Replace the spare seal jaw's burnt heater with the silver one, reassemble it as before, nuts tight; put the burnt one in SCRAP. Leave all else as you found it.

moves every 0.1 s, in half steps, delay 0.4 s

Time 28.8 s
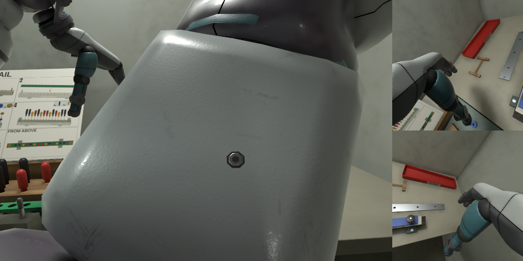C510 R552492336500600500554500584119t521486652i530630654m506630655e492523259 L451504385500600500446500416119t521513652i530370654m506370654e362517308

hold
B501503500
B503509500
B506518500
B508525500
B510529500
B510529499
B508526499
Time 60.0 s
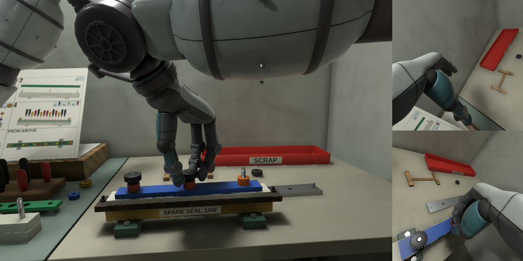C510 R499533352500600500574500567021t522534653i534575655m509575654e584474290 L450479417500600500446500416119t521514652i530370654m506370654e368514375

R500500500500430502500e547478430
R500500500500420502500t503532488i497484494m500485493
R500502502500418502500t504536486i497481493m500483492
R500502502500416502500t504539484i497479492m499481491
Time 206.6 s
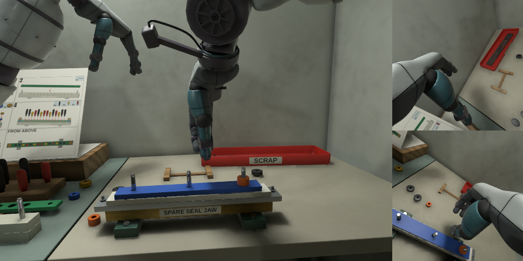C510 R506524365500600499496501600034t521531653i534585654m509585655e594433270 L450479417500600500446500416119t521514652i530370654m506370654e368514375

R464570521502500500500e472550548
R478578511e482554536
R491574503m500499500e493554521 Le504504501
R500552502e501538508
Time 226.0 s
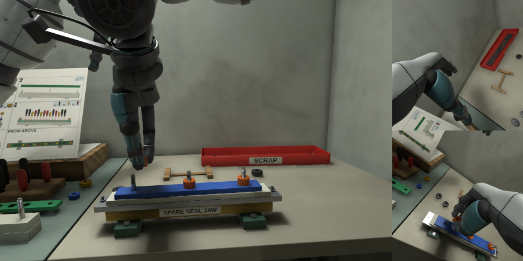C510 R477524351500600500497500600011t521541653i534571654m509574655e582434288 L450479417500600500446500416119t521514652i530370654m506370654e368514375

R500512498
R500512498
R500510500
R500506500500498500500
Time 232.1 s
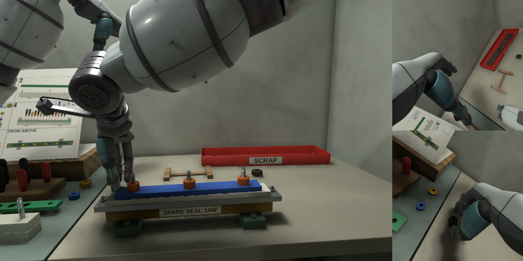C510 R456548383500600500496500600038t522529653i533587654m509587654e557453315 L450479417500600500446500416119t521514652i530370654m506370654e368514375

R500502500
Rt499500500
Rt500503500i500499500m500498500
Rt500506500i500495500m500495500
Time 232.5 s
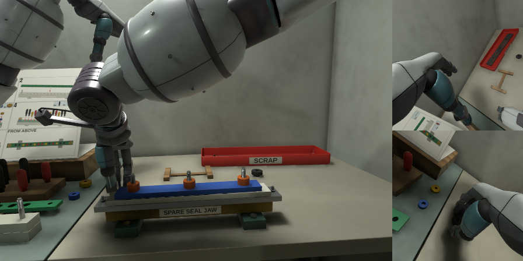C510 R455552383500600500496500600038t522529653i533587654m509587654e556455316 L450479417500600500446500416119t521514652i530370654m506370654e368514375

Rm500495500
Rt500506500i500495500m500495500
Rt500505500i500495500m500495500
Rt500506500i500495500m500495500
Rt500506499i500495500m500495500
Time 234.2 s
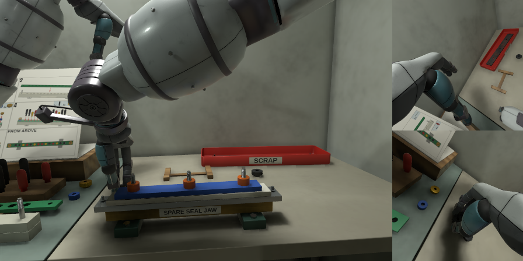C510 R455551383500600500496500600019t522538653i534577654m508578655e557454316 L450479417500600500446500416119t521514652i530370654m506370654e368514375

R520426477
R529446458
R541462440e548468453
R552480423e557478444
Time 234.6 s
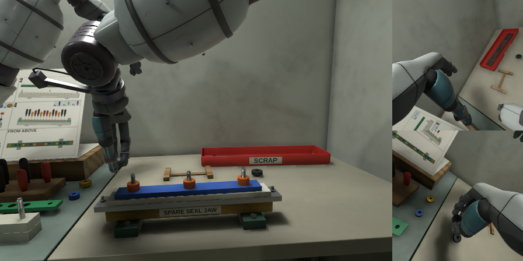C510 R455535382500600501496499600019t522538653i534577654m508578655e558444313 L450479417500600500446500416119t521514652i530370654m506370654e368514375

R559492416e562484437
R559498414e565494433
R552500423e556494438
R542502438
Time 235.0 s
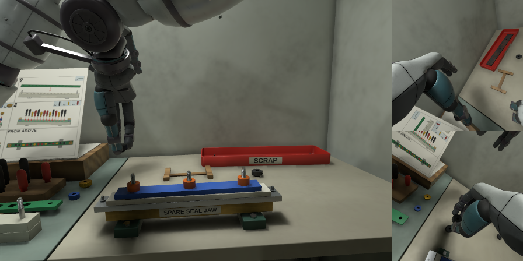C510 R461523374500600501496499600019t522538653i534577654m508578655e565435306 L450479417500600500446500416119t521514652i530370654m506370654e368514375

R529510458
R515514478
R505512491
R502506498498500500500
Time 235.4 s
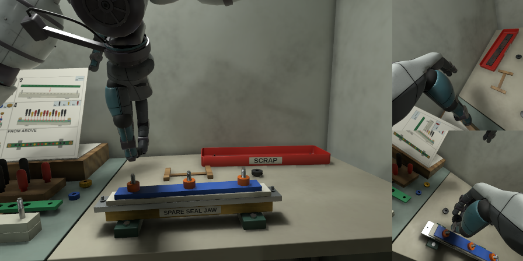C510 R473521357500600502496498600019t522538653i534577654m508578655e579433292 L450479417500600500446500416119t521514652i530370654m506370654e368514375

hold
R500500500
R496500499
R486504498
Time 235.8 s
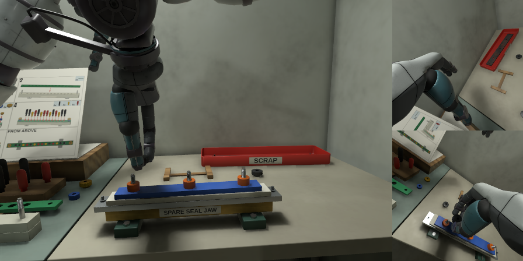C510 R477523351500600501496499600019t522538653i534577654m508578655e583435287 L450479417500600500446500416119t521514652i530370654m506370654e368514375

R476508496
R478514497
R488518498e490506515
R498518500
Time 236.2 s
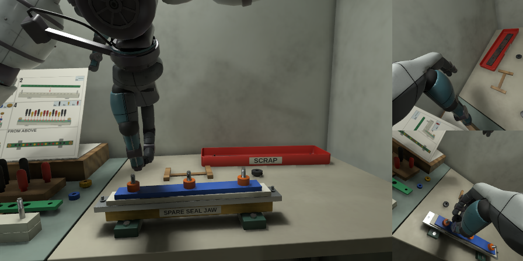C510 R477524351500600500496500600019t522538653i534577654m508578655e583435287 L450479417500600500446500416119t521514652i530370654m506370654e368514375

R502514500
R500508500
hold
hold
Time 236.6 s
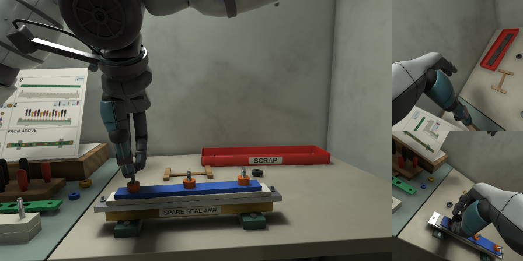C510 R473527350500600500496500600019t522538653i534577654m508578655e580437291 L450479417500600500446500416119t521514652i530370654m506370654e368514375

hold
R500506500
R500512500
R500512500t500517495i498491497m500491496
hold
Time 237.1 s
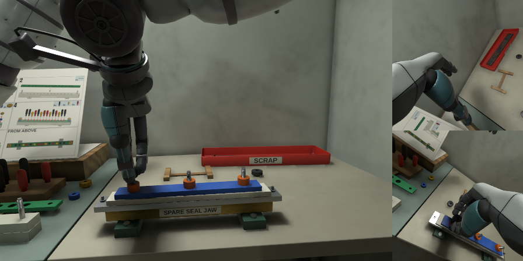C510 R473529350500600500496500600019t522538653i534577654m508578655e580438292 L450479417500600500446500416119t521514652i530370654m506370654e368514375

hold
hold
R502500502t500513496i499494498m500494497
R503500507t500504499i500498499m500498499
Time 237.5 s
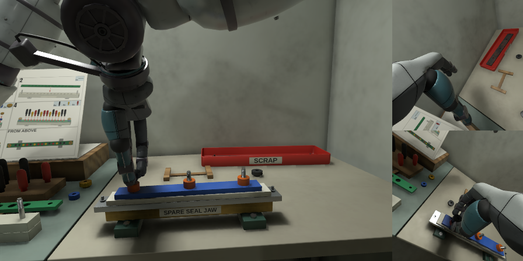C510 R473530350500600500496500600019t522538653i534577654m509578654e580439292 L450479417500600500446500416119t521514652i530370654m506370654e368514375

R500502514t500501500i500501500m500501500
R497502520t500501500
R492502525500496500500t500502499i500502500m500502500
R486504528500494500500t500504499i500502500m500502500e488496514
R483504530500492500500t501506498i500504500m500504500
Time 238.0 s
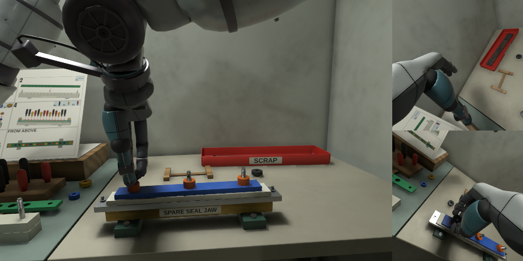C510 R473530351500600500496500600021t522535654i534577654m509577654e580440292 L450479417500600500446500416119t521514652i530370654m506370654e368514375

R485504530500492500500t502508498i500507500m500507500
R495502532502492500500t501511498
R504502529502490500500t499515498i500504501m500504501
R514502526502490500500t495517497
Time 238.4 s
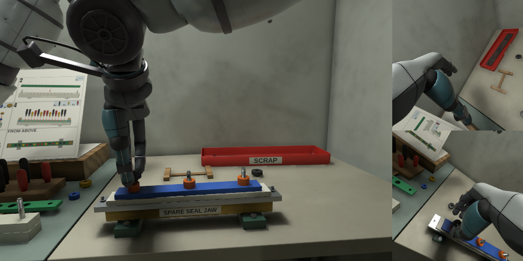C510 R471530354500600499493501600036t520522655i534579654m509579654e578439294 L450479416500600500446500416119t521514652i530370654m506370654e368514375

R523502522502490500500t491517496
R527502510502490500500
R529504498500488500500t486502499e522492473
R522504487500488500500t489495502
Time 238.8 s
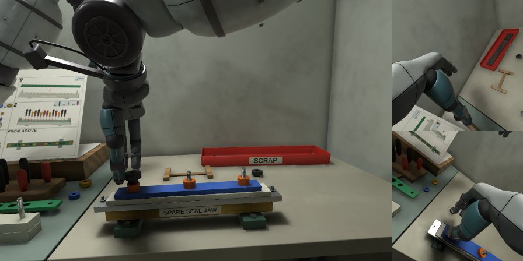C510 R469531359500600499487501599041t531524654i534586655m509586654e577439296 L449479417500600500446500416119t521514652i530370654m506370654e368514375

R513502480500490500500t492491503
R504502476500490500500t496488503
R496502475500490500500t500487503
R489502478500490500500t504487503
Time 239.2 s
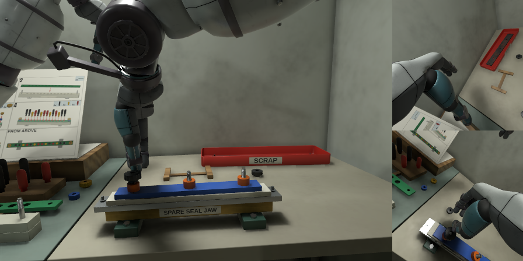C510 R473531361500600500481500598022t523544649i534586655m509587655e580439293 L450480417500600500446500416119t521514652i530370654m506370654e368514375

R481502481500490500500t507488503
R474502488500490500500t511492502
R470500496500492500500t513497502e487498516
R471500506500492502500t513503501e481494519
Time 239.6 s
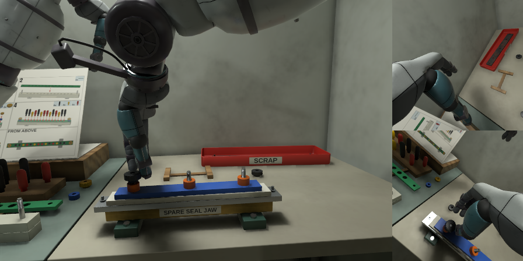C510 R475531357500600500474500597031t511534652i534586655m509587655e583438289 L450480417500600500446500416119t521514652i530370654m506370654e368514375

R476500515500492500500t511509500
R485502522500492500500t507514499
R496500526500492500500t502516498
R506500525500490500500t497516498
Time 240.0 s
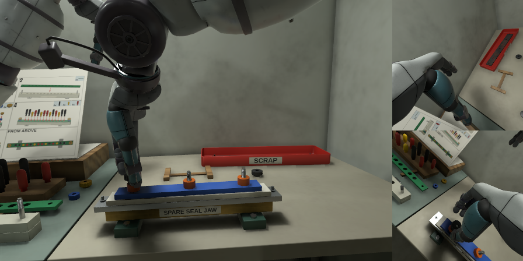C510 R470531355500600500467500595049t518517654i534586655m509587655e582438290 L450479417500600500446500416119t521514652i530370654m506370654e368514375

R515500522502490500500t495514498
R522500513502490500500t492508498
R525502506500490500500t490503499
R525502496500488500500t487497500
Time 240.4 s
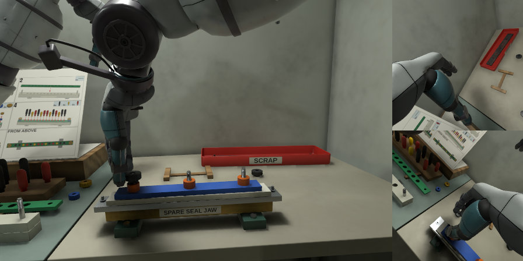C510 R467531358500600499462501592039t532526654i534586655m509587655e579437294 L449479417500600500446500416119t521514652i530370654m506370654e368514375

R522504485500488500500t486491502
R513506478500490500500t488486503
R506506473500490500500t493481504e513494484
R494504471500490500500t499479504e503492492
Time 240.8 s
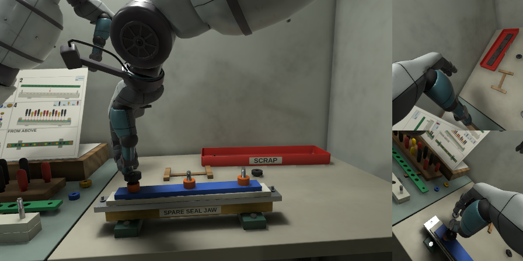C510 R470531361500600500456500590022t529544650i534586655m509587655e580436292 L450479417500600500446500416119t521514652i530370654m506370654e368514375

R486504474500490500500t504482503
R476502482500490500500t508488502
R473500492500492500500t510496501
R474500500498492500500t510502501
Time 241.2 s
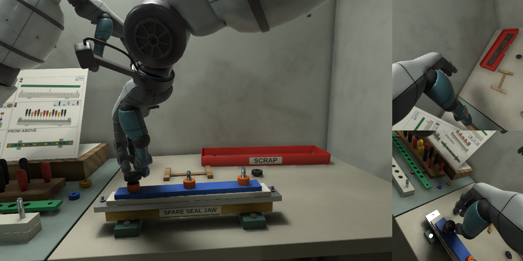C510 R473531357500600500450500586030t512536651i534586655m509587655e583435288 L450480417500600500446500416119t521514652i530370654m506370654e368514375

R476502509498492502500t510508500
R481500515500490502500t507513500
R489500523502490500500t504517499
R498502524502490500500t499520498
